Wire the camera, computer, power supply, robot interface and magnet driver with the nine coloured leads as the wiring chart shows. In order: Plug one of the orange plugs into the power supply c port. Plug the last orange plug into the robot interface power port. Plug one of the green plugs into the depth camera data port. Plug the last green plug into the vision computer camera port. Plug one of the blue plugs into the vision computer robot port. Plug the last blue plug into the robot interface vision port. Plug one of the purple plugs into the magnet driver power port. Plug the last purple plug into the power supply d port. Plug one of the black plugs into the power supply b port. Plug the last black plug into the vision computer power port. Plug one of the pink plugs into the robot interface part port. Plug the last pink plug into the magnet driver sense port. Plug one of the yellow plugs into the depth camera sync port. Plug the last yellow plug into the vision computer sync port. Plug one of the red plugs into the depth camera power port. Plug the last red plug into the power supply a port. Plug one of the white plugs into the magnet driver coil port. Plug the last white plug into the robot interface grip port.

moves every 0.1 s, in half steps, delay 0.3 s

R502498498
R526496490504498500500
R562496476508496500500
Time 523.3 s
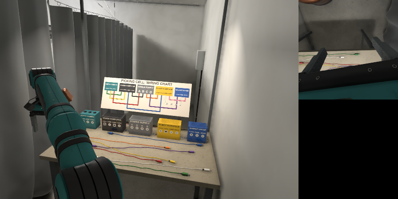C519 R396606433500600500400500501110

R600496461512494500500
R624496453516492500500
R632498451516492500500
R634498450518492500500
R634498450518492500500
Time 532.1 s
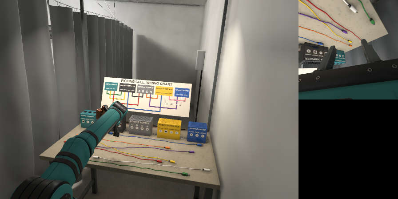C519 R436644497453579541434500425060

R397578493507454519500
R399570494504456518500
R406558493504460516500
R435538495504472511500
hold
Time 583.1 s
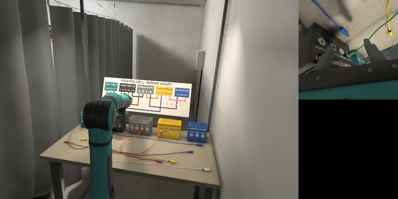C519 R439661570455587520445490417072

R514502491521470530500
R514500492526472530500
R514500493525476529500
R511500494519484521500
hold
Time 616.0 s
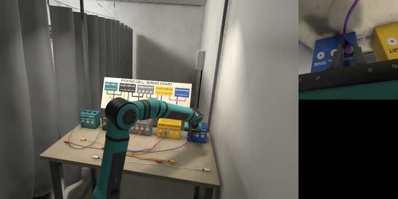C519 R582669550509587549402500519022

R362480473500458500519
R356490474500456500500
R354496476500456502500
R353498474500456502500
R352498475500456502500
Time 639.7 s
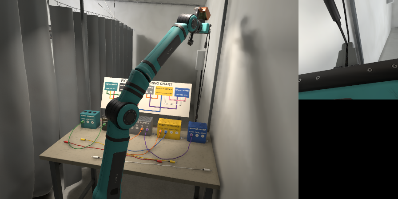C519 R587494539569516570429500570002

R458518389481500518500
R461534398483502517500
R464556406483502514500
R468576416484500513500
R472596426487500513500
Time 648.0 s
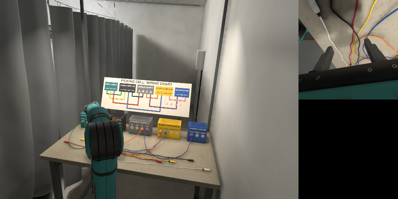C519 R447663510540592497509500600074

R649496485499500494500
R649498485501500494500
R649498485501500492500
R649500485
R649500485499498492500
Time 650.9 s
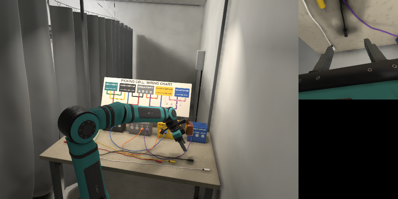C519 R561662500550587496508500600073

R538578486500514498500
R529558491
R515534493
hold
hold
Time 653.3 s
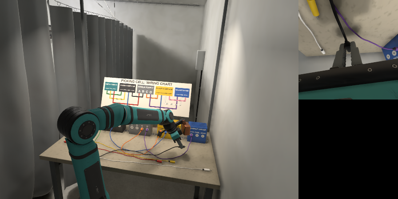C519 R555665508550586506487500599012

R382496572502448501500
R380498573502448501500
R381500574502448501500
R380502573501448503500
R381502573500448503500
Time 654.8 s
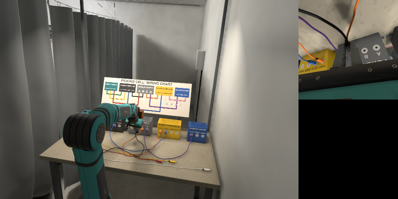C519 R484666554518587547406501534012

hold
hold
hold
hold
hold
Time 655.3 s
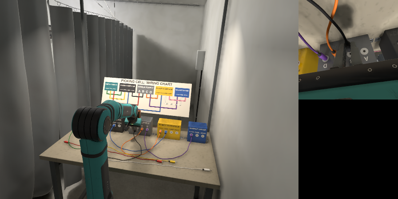C519 R481670565510586549402500521012

hold
R502498498
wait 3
R502498510500498500500
R506498519
R507498525
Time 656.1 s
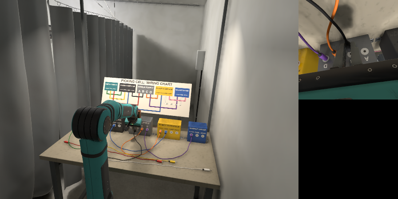C519 R481670565510587549402500521012

R505498524
R504496520
R503496516
R503498514
R503498516
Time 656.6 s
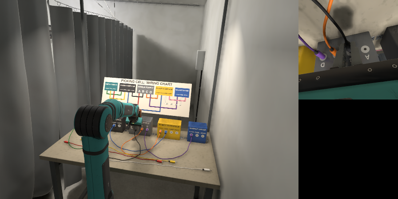C519 R482670569510587549402500520012

R504498518
R504498520
R504498518
hold
R501498506
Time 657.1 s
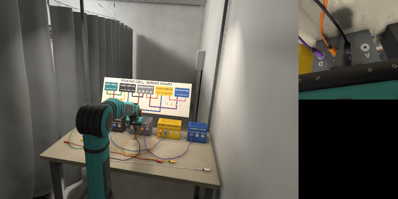C519 R483670571510587548402500520012

R500498502
R500498498
R499498496
hold
R499498496
hold
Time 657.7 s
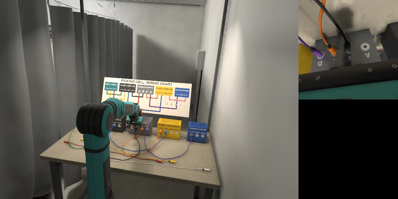C519 R483670572510587548402500520012

hold
R499498496500500500510
hold
hold
hold
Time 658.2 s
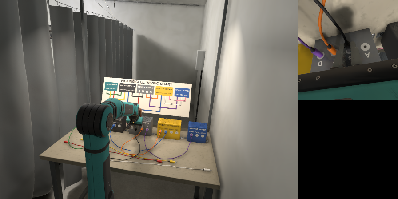C519 R483670571510586549402500520014

R494484491500496500500
R485460478500490500500
R472446463500480500500
R457450453500470500500
R447466447500460500540
R440480448500456500540
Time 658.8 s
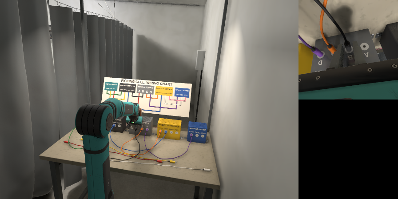C519 R482668570509587549402500518022

R437486445500452502540
R437490445500452502519
R437492443500452502500
R436496444500452500500
R435498444500452500500
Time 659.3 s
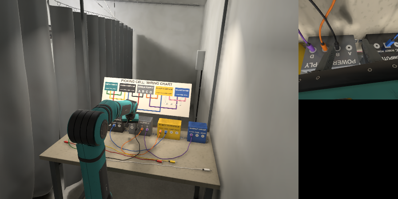C519 R472661560496587550400501492073

R436500443500452500500
R436500444499452502500
R436500442499452502500
R436500442499452502500
R435500442499452502500
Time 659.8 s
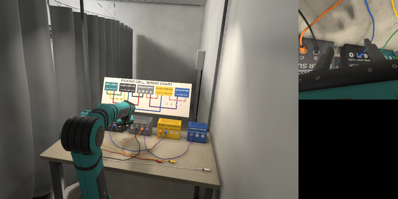C519 R458661549480586546409501458073

R437500441499452502500
R437502442499452502500
R437500442499454501500
R438500440500454500500
R437500440500452500500
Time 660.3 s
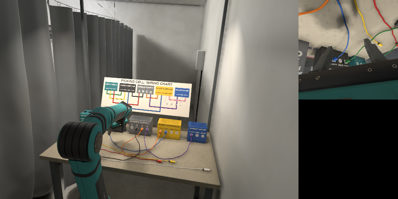C519 R445661537465587536428501430073

R439500440498452501500
R439500441498452501500
R439500441498452501500
R440500439498452501500
R441502438498452501500
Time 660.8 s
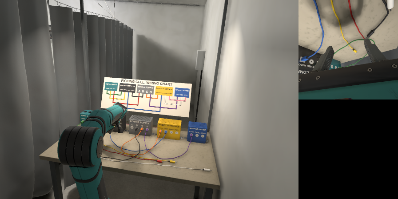C519 R432661525456587523455501411073

R451502449498460501500
R469500467
hold
hold
hold
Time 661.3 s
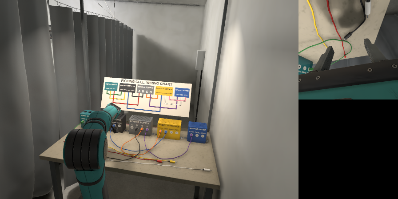C519 R420662514451587507487501401073

hold
R490508501500516500460
R482516504500532500460
R476522502502544500460
R474524502502548502480
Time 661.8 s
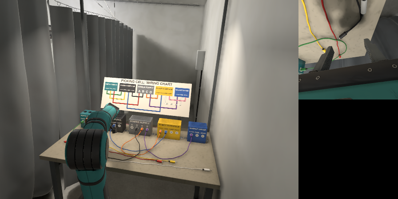C519 R419662512450587504491500400073

R474524504502550502500
R474524504501552502500
R475526503500552500500
R475524503501552502500
R477526504503550501500
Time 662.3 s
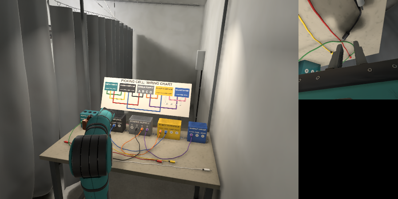C519 R414667513454587519461500408026

R478526507503550501500
R481528508503550500500
R484530509500550500500
R487532510500550500500
R490534512500546500500
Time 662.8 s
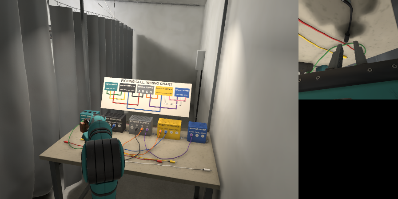C519 R409673514464587535431500428026

R490538515502532501500
R491538515
R493528512
hold
hold
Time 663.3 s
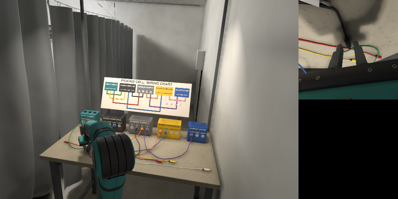C519 R406680517476587544412500453026

R501500498500500500474
R499498497
hold
hold
hold
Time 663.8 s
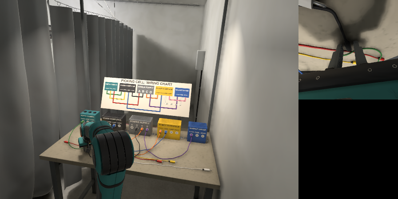C519 R406683518476586545411500454015

hold
R504472502500504500500
R508444506500510500500
R523418525500518500500
R542410546500526500500
R561416568500532500500
R574430583501536498500
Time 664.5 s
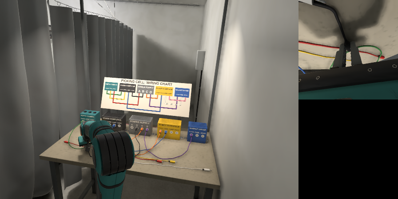C519 R406680519477586545411500455012

R583452594501536498500
R586470600501536498500
R590486601502536499500
R592496602502538498500
R592508603502538498500
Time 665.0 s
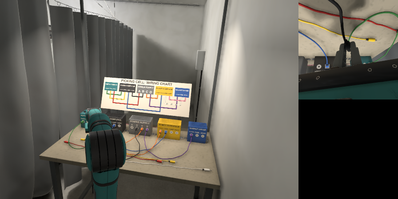C519 R418664532487587548403499475012

R591516603502536498500
R582524603502536498500
R571530601500534498500
R550530591500528498500
R533526577502520498500
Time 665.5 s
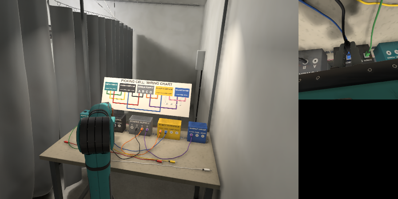C519 R436664554500587550400499501012

R517516548
R508508523
hold
hold
hold
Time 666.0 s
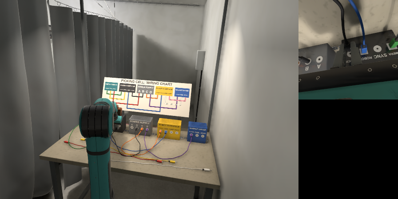C519 R446669571509586549402500519012

R502500510498502500500
R506500519
R507500525
R507498523
R504496520
R504496518
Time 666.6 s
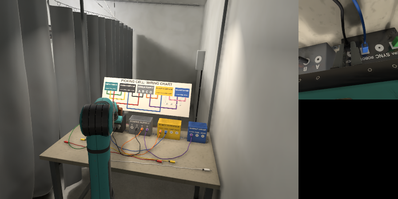C519 R447670574510586549402500520012

R503498516
R503498516
R504498518
R504498520
R503498516
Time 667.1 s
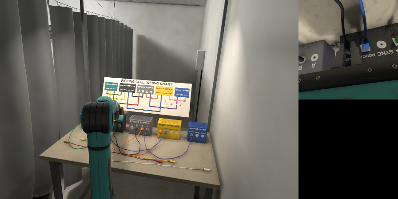C519 R448670578510587548402500521012

hold
R502498508
R500498502
R500498498
R499498496
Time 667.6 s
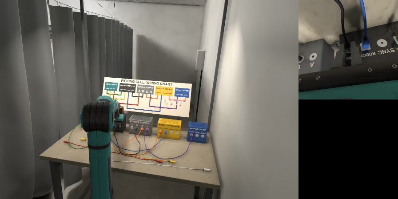C519 R448670579510588547402500521012

hold
R499498496
hold
hold
R499498496500500500510
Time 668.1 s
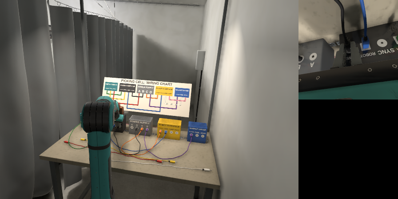C519 R448670579510587549402500521012

hold
hold
hold
R491480498
R476448493
R448420495500500500528
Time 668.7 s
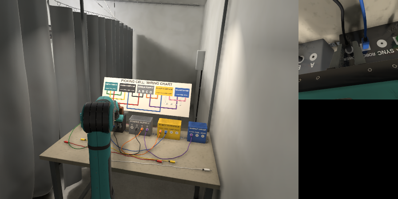C519 R448670579510587549402500521022

R419412503498500500500
R395416516
R383426525498502500500
R375430529498502502500
R373434529498502502500
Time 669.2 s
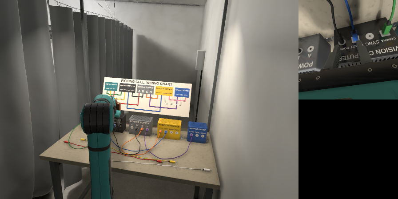C519 R441660578510587549402500521049

R372438532
R373442537498502500500
R373448545
R376454557
R388466573499506502500
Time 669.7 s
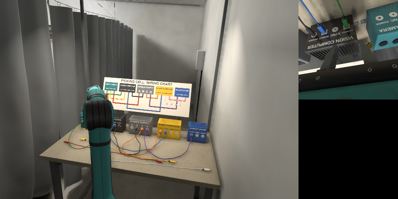C519 R416646584511587547402500522050

R404482590497516503500
R431506607497528503500
R463528618497536503500
R496548621497540503500
R522558616496542501500
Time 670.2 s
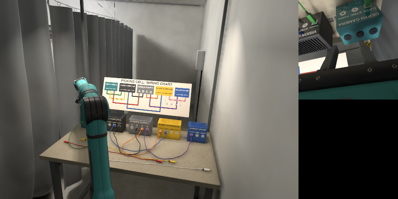C519 R391637597512588545403500526050

R533564604496542502500
R536566592496540502500
R536562576497538502500
R533556560497538502500
R527548545495540504500
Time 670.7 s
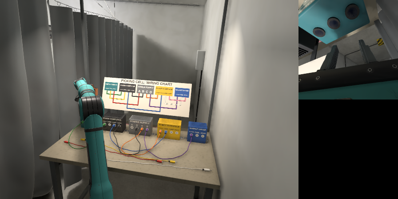C519 R389647621522590537414500551050

R524542532497544505500
R521538524497548506500
R519536518496550504500
R518536512495550506500
R518538510496550507500
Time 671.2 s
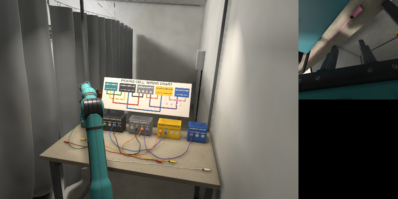C519 R395659634529592527432500574050

R519540507496550507500
R519540502497548507500
R518540499497548507500
R516540497499548508500
R513530497499540506500
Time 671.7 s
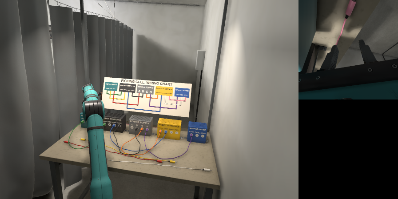C519 R398667637532594513463500593050

R509520497499526504500
hold
hold
hold
hold
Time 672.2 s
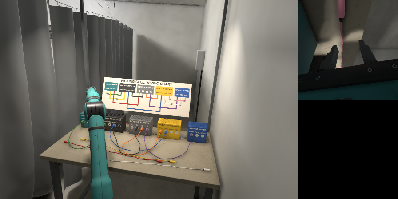C519 R401675637530595502492500600050

hold
hold
R504494498
hold
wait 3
R516516501500496496509
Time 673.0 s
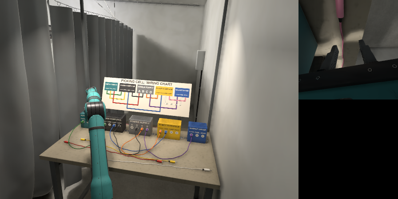C519 R401675637530595501494500600050

R528534502500494492500
R534546502501494490500
R526542502
R516526499
R508512499
hold
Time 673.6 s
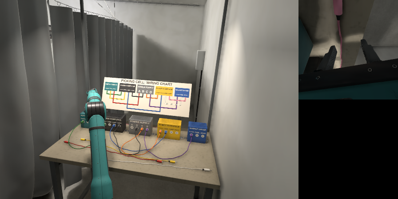C519 R405680638533594502492501600059

R502498498502500500460
R502496498502500500460
R502496498500500500460
R502496498500500500464
hold
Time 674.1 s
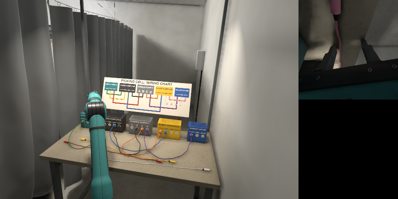C519 R406684638534594503491500600057

hold
hold
hold
hold
R496486498
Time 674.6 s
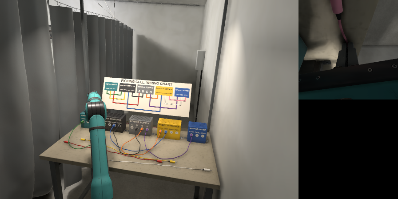C519 R407683638535594503491500600002

R492472497
R486460497
R484454497500498500500
R482452496500490500500
R482450496500480500500
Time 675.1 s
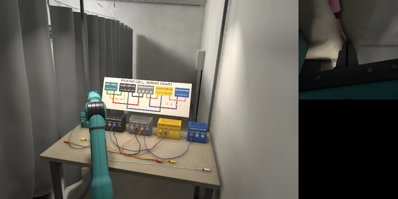C519 R406681638535594503491500600002

R480448498500468500500
R480450497500458500500
R480450498502452498500
R480450499502450499500
R482448498503450499500
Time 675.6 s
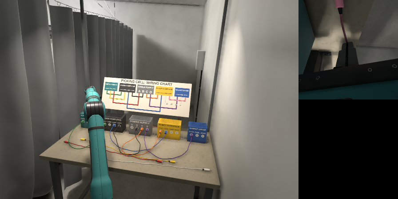C519 R401672638534594507479500598002

R483450499503450499500
R487448500503450499500
R488444500503450499500
R489436502504450498500
R489424501505452497500
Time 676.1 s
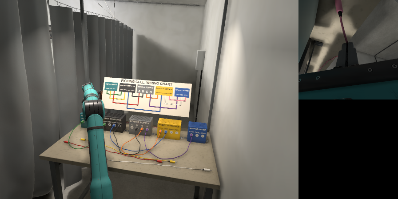C519 R397662638530593520446500584002

R487404502510452493500
R486388502513454491500
R488376504517454489500
R488370504518456490500
R490370504521454492500
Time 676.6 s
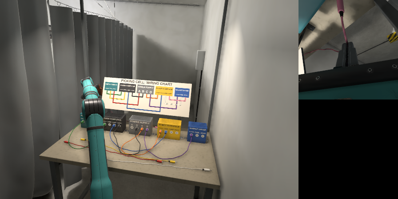C519 R394647638524591533420500560002

R490370503521454493500
R491370500522454495500
R492370496521456494500
R492370494522456496500
R492370492524456499500
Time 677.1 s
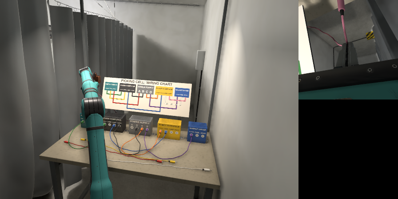C519 R392621640516585551405500531002

R494372489530462499500
R497374488536468501500
R497374486542472502500
R498376486544474502500
R499376482544476504500
